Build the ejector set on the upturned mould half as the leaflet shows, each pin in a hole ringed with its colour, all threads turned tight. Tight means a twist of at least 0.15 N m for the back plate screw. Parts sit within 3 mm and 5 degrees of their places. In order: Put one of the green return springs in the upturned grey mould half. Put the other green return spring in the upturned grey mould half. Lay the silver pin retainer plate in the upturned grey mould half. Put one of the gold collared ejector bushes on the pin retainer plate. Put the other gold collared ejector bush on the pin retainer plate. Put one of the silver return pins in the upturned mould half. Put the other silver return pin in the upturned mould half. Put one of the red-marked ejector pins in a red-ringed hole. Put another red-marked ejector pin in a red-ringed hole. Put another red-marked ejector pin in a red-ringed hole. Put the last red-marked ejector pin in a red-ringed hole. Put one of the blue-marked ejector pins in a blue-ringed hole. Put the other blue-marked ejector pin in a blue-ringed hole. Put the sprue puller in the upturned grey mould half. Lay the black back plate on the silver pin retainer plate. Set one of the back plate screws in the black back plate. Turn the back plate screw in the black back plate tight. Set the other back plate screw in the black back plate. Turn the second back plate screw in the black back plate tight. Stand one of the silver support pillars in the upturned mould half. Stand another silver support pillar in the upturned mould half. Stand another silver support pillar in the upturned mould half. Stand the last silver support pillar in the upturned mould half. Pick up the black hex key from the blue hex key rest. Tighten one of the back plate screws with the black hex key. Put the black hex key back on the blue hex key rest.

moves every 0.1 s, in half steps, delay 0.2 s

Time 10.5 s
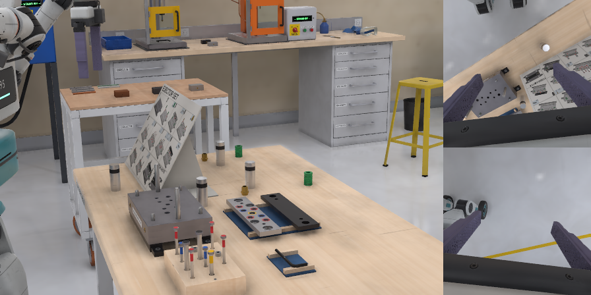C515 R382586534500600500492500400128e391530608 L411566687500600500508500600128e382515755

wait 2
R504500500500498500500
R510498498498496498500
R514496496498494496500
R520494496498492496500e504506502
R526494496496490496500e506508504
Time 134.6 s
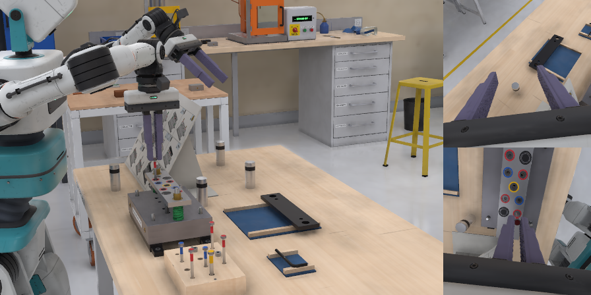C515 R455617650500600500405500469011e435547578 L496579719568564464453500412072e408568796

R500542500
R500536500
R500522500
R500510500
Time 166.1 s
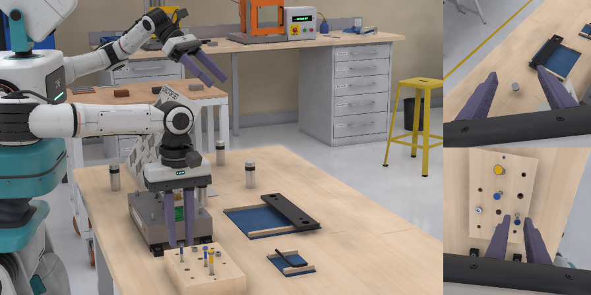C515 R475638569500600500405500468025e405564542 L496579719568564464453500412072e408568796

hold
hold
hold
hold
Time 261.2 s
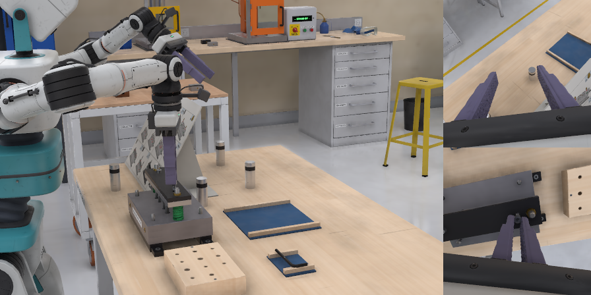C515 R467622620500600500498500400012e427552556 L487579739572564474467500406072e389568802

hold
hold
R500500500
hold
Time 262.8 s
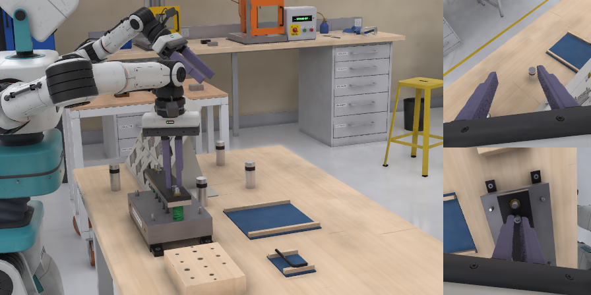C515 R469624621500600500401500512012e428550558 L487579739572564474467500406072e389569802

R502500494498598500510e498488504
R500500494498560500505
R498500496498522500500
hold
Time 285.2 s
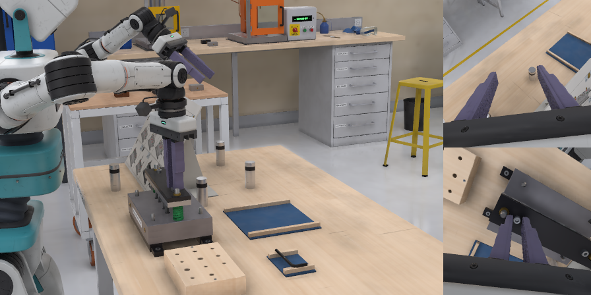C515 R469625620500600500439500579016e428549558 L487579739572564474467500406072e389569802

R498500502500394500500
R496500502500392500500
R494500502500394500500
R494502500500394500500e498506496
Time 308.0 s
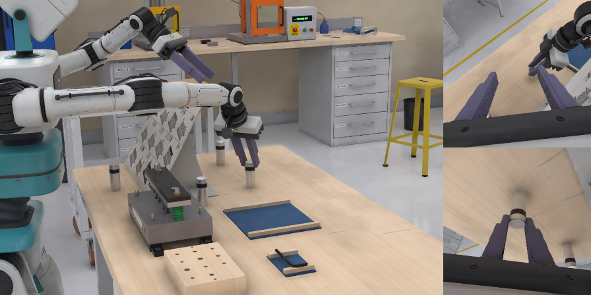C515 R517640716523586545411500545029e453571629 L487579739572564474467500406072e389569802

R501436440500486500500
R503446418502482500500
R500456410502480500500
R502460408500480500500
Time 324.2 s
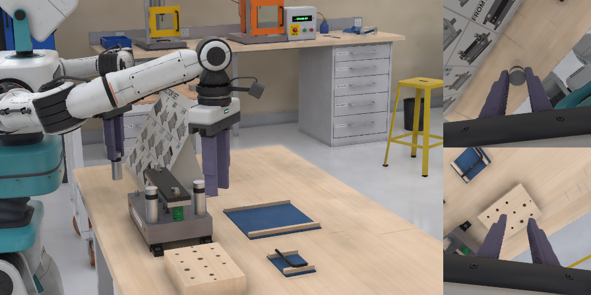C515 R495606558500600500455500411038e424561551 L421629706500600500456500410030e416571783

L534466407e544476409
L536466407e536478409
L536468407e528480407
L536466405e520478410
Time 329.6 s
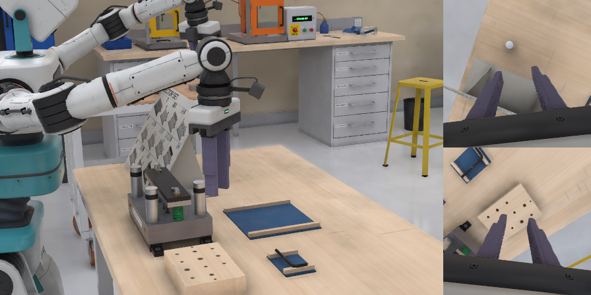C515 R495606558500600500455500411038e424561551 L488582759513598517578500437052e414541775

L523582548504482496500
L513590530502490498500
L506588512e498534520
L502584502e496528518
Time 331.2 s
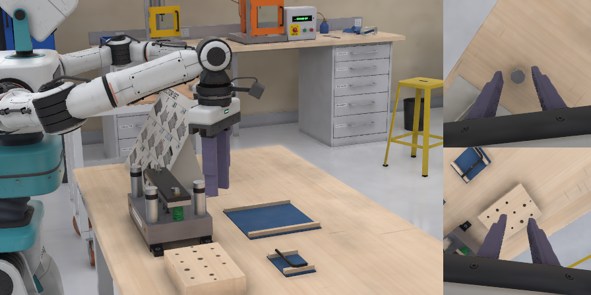C515 R495606558500600500455500411038e424561551 L495631776512597523589500455052e416563783

L500534500
L500528500
L498524500
L500512500
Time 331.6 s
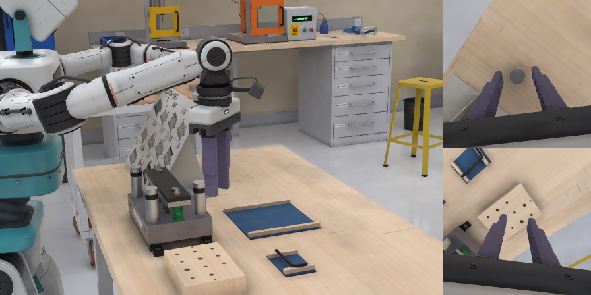C515 R495606558500600500455500411038e424561551 L495638775512596524590500456052e416565782

L500504500
hold
L500500500500500500460
L500500500500500500460
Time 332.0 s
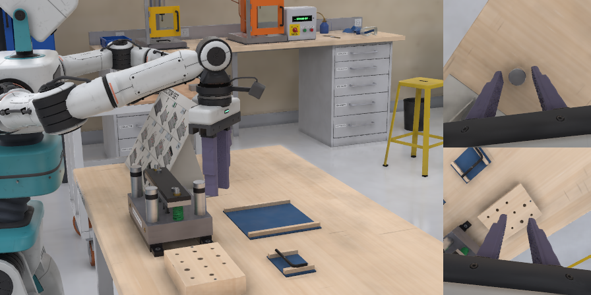C515 R495606558500600500455500411038e424561551 L495641775512596524590500456052e416566782

L500500500500500500460
hold
L500500500500500500460
L500500500500500500471
L500496500
L500476496
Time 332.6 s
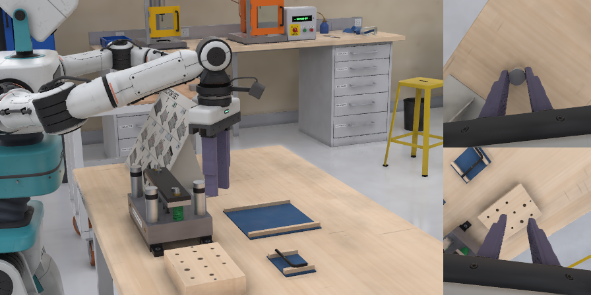C515 R495606558500600500455500411038e424561551 L495641775512596524590500456029e416566782

L504454488500504500500
L509444458500512500500
L515446428500518500500
L518456410500524500500
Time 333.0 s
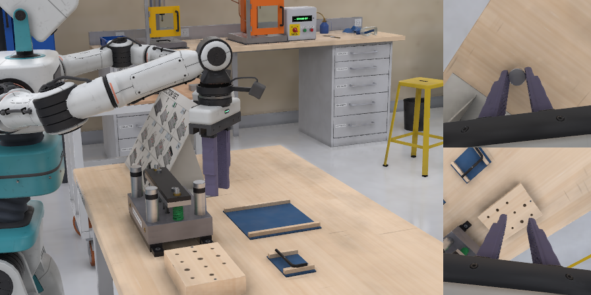C515 R495606558500600500455500411038e424561551 L495635773512597523589500454029e416564782

L522468402500526500500e525482458
L522474400500526498500e529482451
L520474400500526498500e527488451
L520474400500528500500e527490445
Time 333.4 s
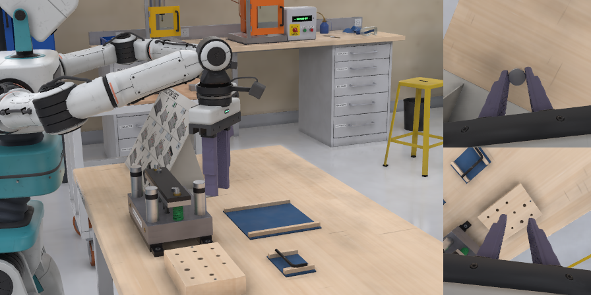C515 R495606558500600500455500411038e424561551 L500627752516597521579500438029e422560774

L520476400500528500500e527488440
L520476400500526498500e525490438
L520474400500526498500e523492434
L520474400500528500500e519490428
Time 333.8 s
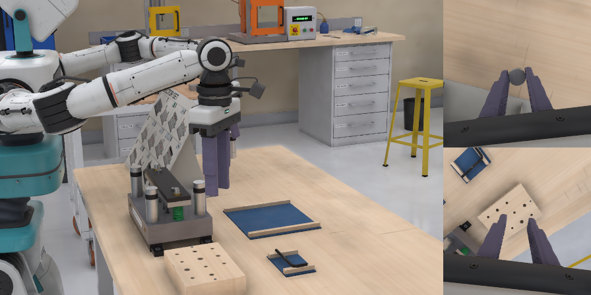C515 R495606558500600500455500411038e424561551 L505622730520597517564501423029e428558762

L520474400500528500500
L516474398500528498500
L508476398498528498500
L494478400498530498500
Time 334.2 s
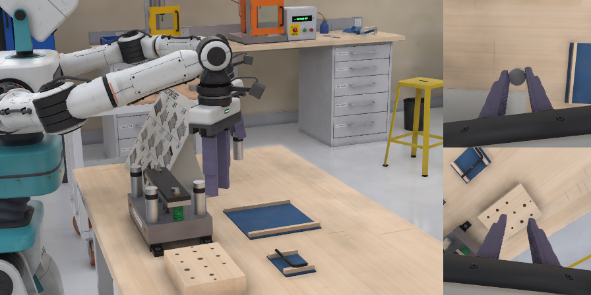C515 R495606558500600500455500411038e424561551 L509617707523597513546501411029e433556745

L476480402500534500500
L452482413500534500500e496482484
L433486423500534500500e494478510
L419490441500532500500e495482528
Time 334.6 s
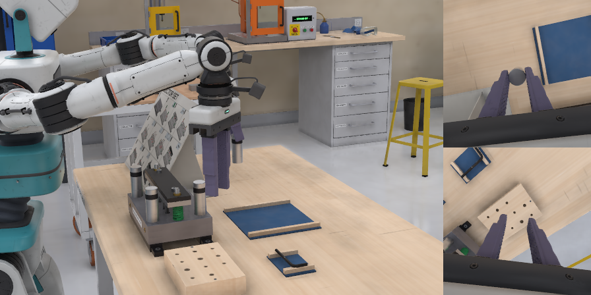C515 R495606558500600500455500411038e424561551 L507612685525597506523500403029e434556732

L409494452498530500500e497488534
L405496460500528500500e495486530
L403498464500526502500e494486522
L409512468500524502500e496494518
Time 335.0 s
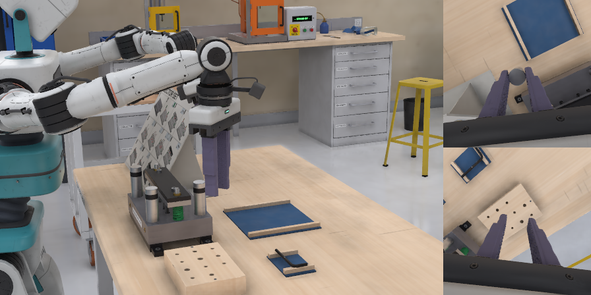C515 R495606558500600500455500411038e424561551 L488611672527596500498500400029e433552736

L423526471500520502500
L454534483500512502500
L482534492
L496522500
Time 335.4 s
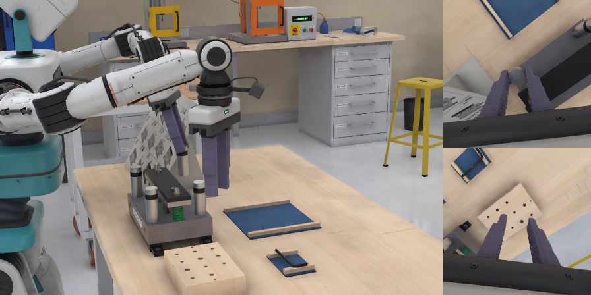C515 R495606558500600500455500411038e424561551 L470615665526596495481500402029e432551740

hold
L498498500
hold
L500498500
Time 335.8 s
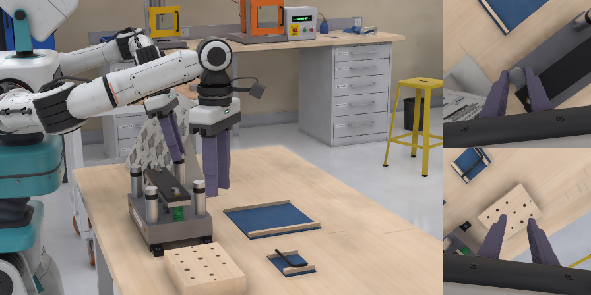C515 R495606558500600500455500411038e424561551 L469619664526597495481500402029e433553740

L502504502
L504510504
L502512502
L500512500
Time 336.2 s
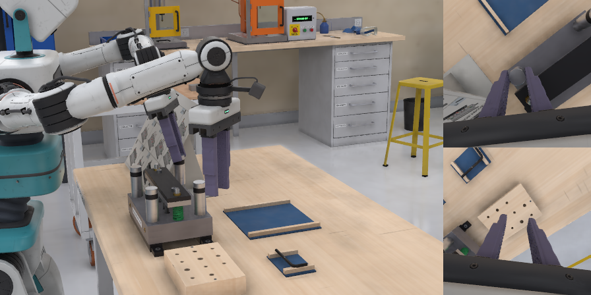C515 R495606558500600500455500411038e424561551 L469620665526597495481500402029e433554740

L500514500
L498512500
L498506500
hold
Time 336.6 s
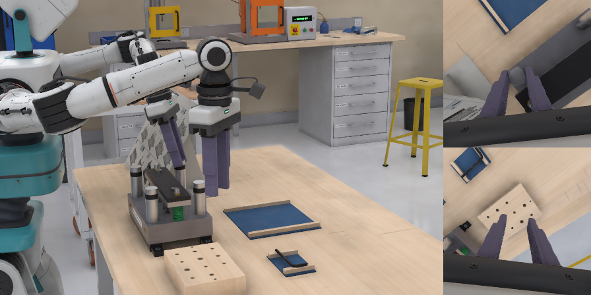C515 R495606558500600500455500411038e424561551 L470624665526597495481500402029e433556741

hold
L500500500500500500510
L500500500500500500509
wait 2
L500496500
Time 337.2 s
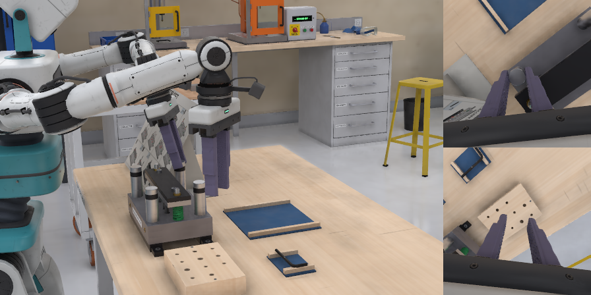C515 R495606558500600500455500411038e424561551 L470624665526597495481500402030e433556741

L500478500
L498454502500500500514
L494430504e488460504
L490414506500500500529e484452506
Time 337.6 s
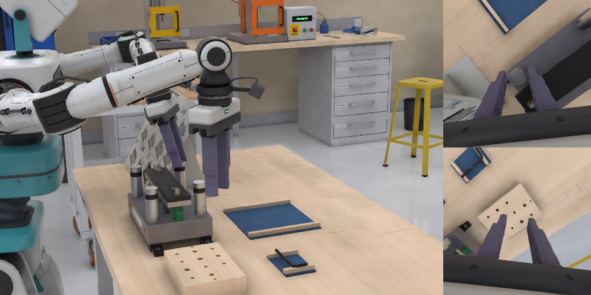C515 R495606558500600500455500411038e424561551 L470622665526597495481500402038e433555741

L484404510e482452508
L482402512500500500513e482454506
L482404512e480456504
L484410510e480460500
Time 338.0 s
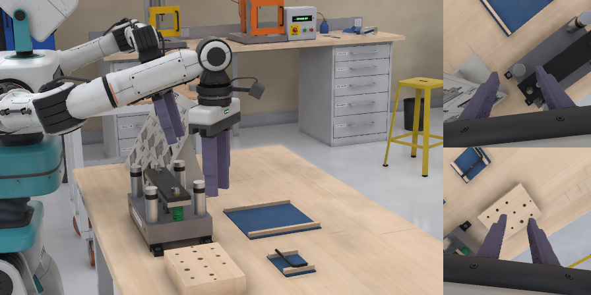C515 R495606558500600500455500411038e424561551 L467601667526596495481500402070e429543742

L486430508e484466496
L490454504
L496478502
hold
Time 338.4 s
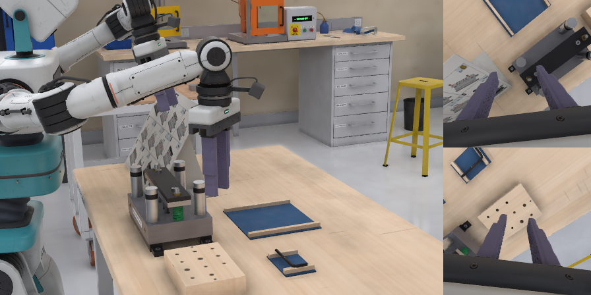C515 R495606558500600500455500411038e424561551 L464585668526596495481500402070e426537742

hold
R490502520500500500497 L500500500
R481502542500502500491
R473502564
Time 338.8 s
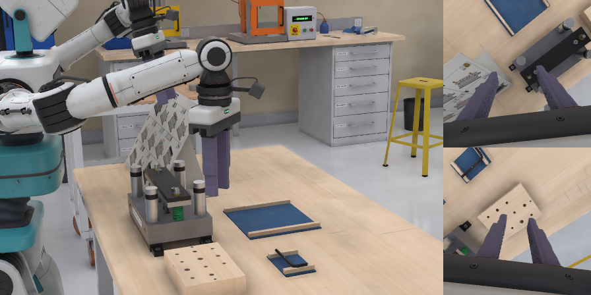C515 R495606558500600500455500411038e423561550 L463582669526596495481500402070e425535742

R465504581500502500486
R462506587500502500500e492498494
R462506589502504500497
R462506591
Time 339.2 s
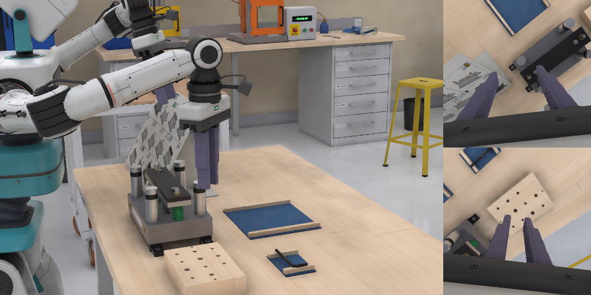C515 R489607571500600499454500411024e421562549 L463582669526596495481500402070e425535742

R462506591502502502500
R462506593502502502500
R462506593502504502500
R462506591e522486520
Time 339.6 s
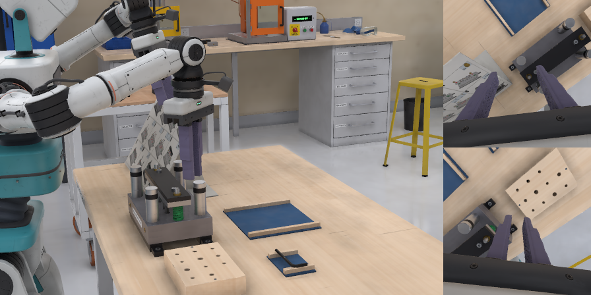C515 R480608591501600499452500412021e421562549 L463582669526596495481500402070e425535742

R462508589500502500500
R465520579500502500500
R473534564502502502500
R485538538
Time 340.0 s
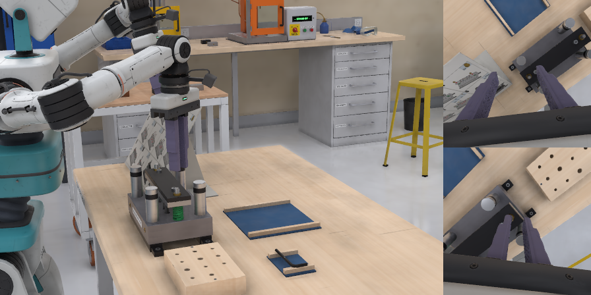C515 R472610611500600499450499413021e427559554 L463582669526596495481500402070e425535742

R494536514
R498522502
hold
hold
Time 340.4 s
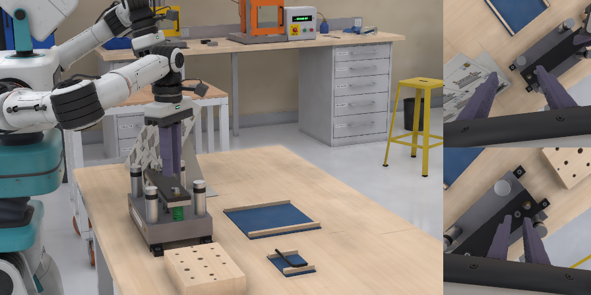C515 R468617620500600499449499414021e430561556 L463582669526596495481500402070e425535742

hold
R500514500
R500528500
R500532500500500498500
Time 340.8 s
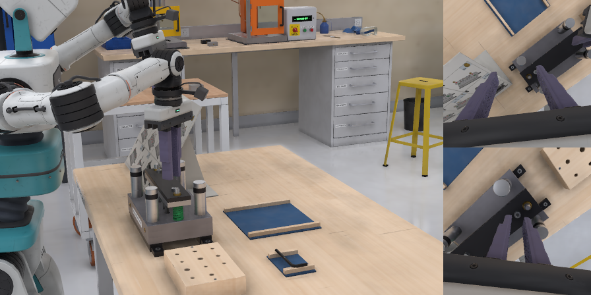C515 R467618620500600500449500414021e430561556 L463582669526596495481500402070e425535742

R500526500
R500514500
hold
hold
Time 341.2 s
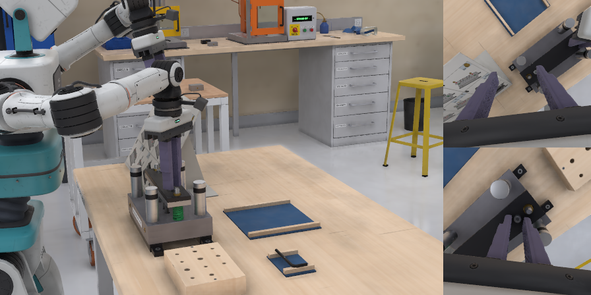C515 R467625620500600500449500414021e430564555 L463582669526596495481500402070e425535742

R500500500500500500479
hold
hold
hold
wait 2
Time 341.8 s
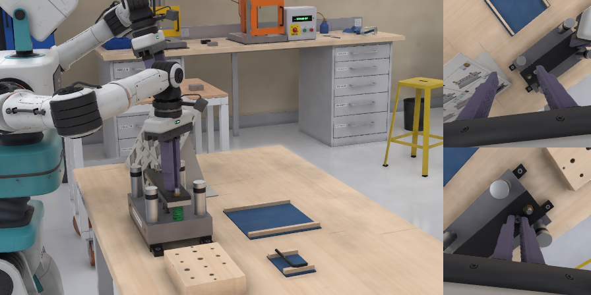C515 R467625620500600500449500414011e430564555 L463582669526596495481500402070e425535742

R500500500502502500500
R500500502502512500500
R502500502500522500500
R502500502500528500500
R500500502500530500500e500492502
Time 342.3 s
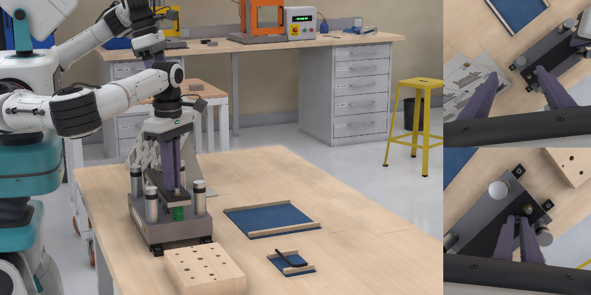C515 R467625620501600500444501417011e429564555 L463582669526596495481500402070e425535742

R500500502500520500500
hold
hold
R500500500502504500500
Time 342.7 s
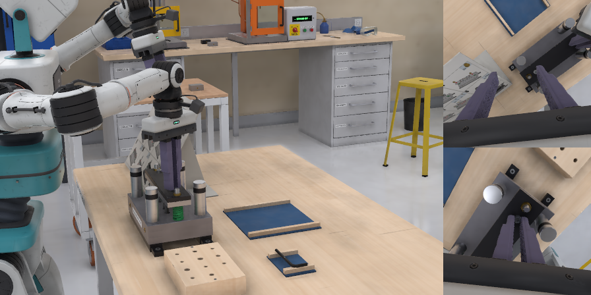C515 R468625620500600500431500427011e430563556 L463582669526596495481500402070e425535742

R500500500502506500500
R500500500500504500500
hold
hold
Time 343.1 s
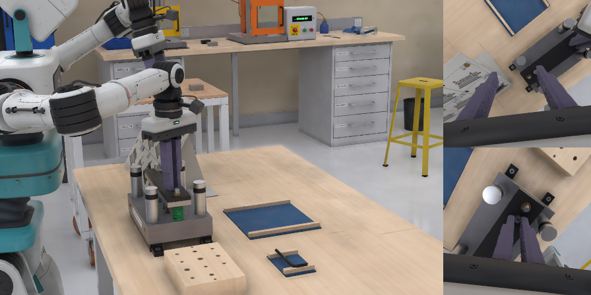C515 R468625621500600501430501429012e429563555 L463582669526596495481500402070e425535742

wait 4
R500500500500504500500
R500500500500506500500
hold
hold
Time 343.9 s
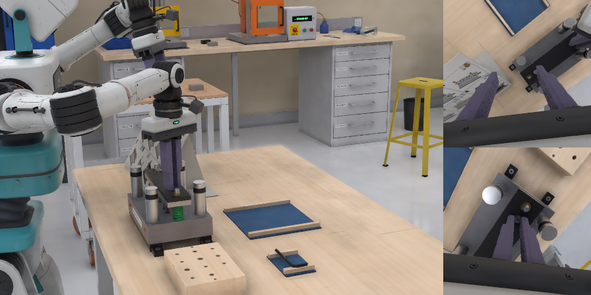C515 R468625621500600500428500430012e430563556 L463582669526596495481500402070e425535742

R500500500500502500510
R500500500500502500506
hold
hold
hold
